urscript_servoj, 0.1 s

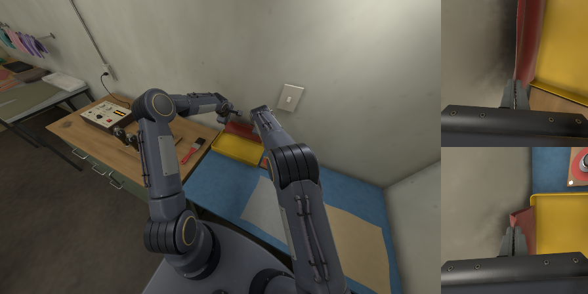R joints -47 72 -32 50 -8 44 129, 677 123 992, 58 0 -82, -82 0 -58, 2. L joints 21 40 20 78 -47 33 -73, 676 317 991, 57 1 -82, -82 0 -57, 2. Torso joints 528. Base. Camera 43 39 1539, 58 31 -76, 47 -88 0
servoj([-0.8247, 1.2515, -0.5667, 0.8648, -0.1418, 0.7722, 2.2576]) # right
rq_move(250) # right
servoj([0.3653, 0.6917, 0.3530, 1.3541, -0.8235, 0.5769, -1.2662]) # left
rq_move(250) # left
set_torso([0.528])
set_base([0.000, 0.000, 0.0000])

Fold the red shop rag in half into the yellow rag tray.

servoj([-0.8288, 1.2673, -0.5730, 0.9024, -0.1422, 0.7228, 2.2746]) # right
rq_move(255) # right
servoj([0.3650, 0.7093, 0.3253, 1.3806, -0.8472, 0.5243, -1.2390]) # left
rq_move(254) # left
set_base([0.000, 0.000, 0.0001])
